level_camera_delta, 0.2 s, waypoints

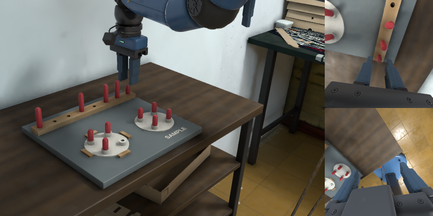R 190 255 1021, 0 100 0, 94 0 34, 94. L -73 415 992, 0 100 0, -77 0 64, 30. Base. Camera 493, 2 45 89, 100 -5 0

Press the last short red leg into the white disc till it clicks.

R500499499 L500501499500500500500 B500500500
